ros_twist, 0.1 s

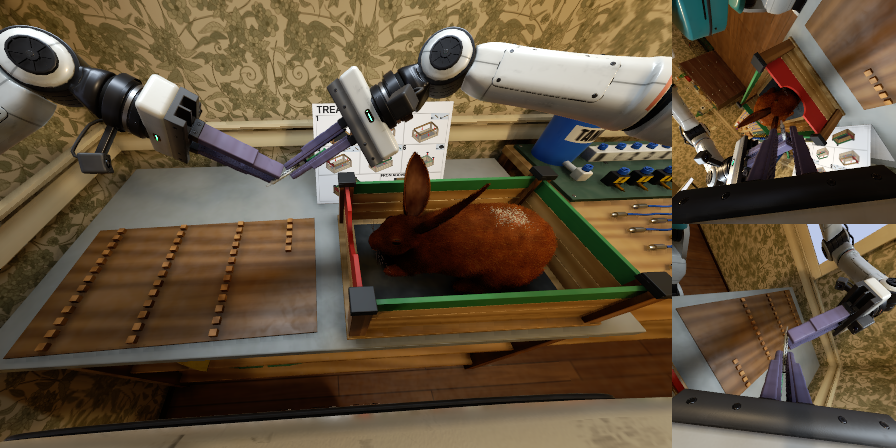R 481 49 1101, 0 82 -58, 49 50 71, 7. L 459 87 1109, 0 -82 -57, 50 50 -71, 22. Base. Head -3 50. Camera 147 -4 1340, 64 -3 -76, -5 -100 0

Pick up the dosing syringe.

right_twist: {linear: {x: -0.004, y: -0.093, z: 0.063}, angular: {x: 0.00, y: -0.12, z: 0.08}}
right_gripper: {position: 0.000}
left_twist: {linear: {x: -0.001, y: 0.063, z: 0.045}, angular: {x: 0.00, y: 0.00, z: 0.00}}
left_gripper: {position: 0.022}
cmd_vel: {linear: {x: 0.000, y: 0.000}, angular: {z: 0.00}}
head: {pan: 0.00, tilt: 0.00}
